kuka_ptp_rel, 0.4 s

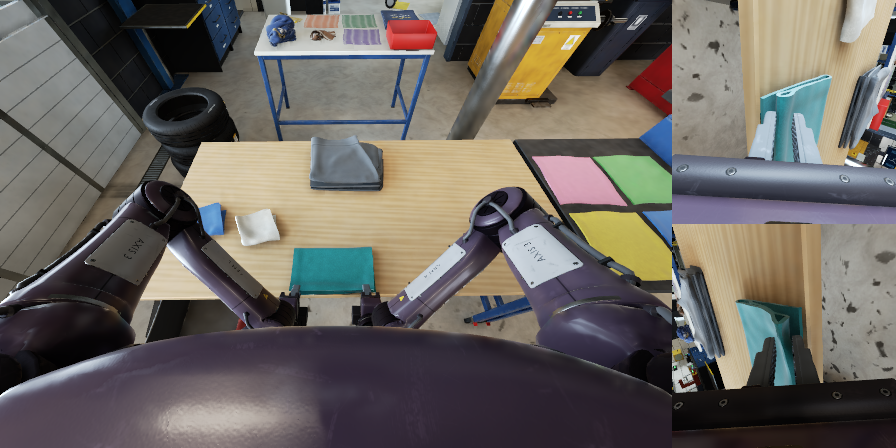R joints 67 16 -143 117 -18 -98 68, 306 -87 834, 79 -3 -61, -61 1 -79, 17. L joints 69 16 -145 119 -38 -97 88, 305 116 834, 79 -2 -61, 61 -2 79, 17. Torso joints 806. Base. Head 0 58. Camera 124 0 1503, 53 0 -85, 0 -100 0

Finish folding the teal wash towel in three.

R: PTP_REL {A1 -3.53, A2 1.98, A3 2.94, A4 3.25, A5 -5.86, A6 -5.07, A7 2.45}
R: GRIP(23.6)
L: PTP_REL {A1 -3.00, A2 2.63, A3 1.78, A4 3.69, A5 -0.91, A6 -5.12, A7 -1.44}
L: GRIP(23.7)
